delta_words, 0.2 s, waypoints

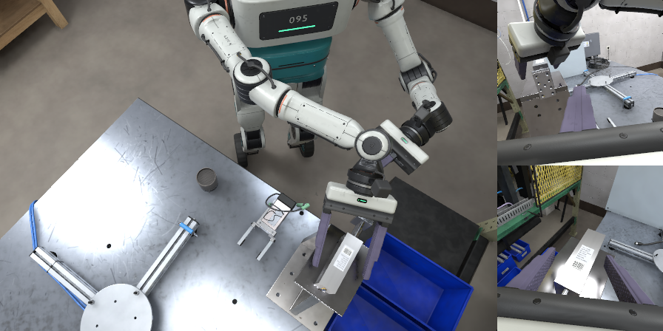R 164 717 61, -21 54 -81, -97 0 25, 92. L 215 735 245, -79 12 -60, -61 0 79, 0. Camera 1085, -4 93 37, 100 4 0

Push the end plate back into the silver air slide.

R right 0 tipaway 0 close 38 L left 2 up 1 near 7
